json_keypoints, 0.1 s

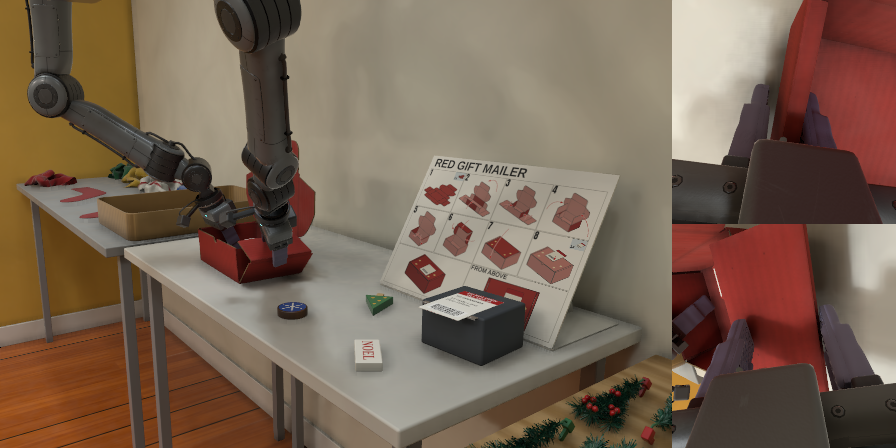R 335 -159 78, 35 60 -72, -4 -76 -65, 56. L 367 104 23, 42 -2 -91, -3 -100 0, 26. Base. Camera -269 -1239 392, 57 80 -21, 82 -58 0
{"right": {"points": [293.2, -230.3, 164.9, 336.7, -129.8, 102.8, 333.4, -187.7, 53.4]}, "left": {"points": [317.0, 106.0, 131.8, 366.4, 81.4, 22.8, 367.9, 126.9, 22.7]}, "base": [0.0, 0.0, 0.000]}

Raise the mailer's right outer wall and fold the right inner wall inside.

{"right": {"points": [301.1, -198.7, 184.6, 344.6, -108.7, 108.1, 341.3, -173.2, 68.1]}, "left": {"points": [314.2, 105.3, 121.8, 366.0, 81.1, 13.9, 367.5, 126.6, 14.0]}, "base": [0.0, -0.1, 0.000]}
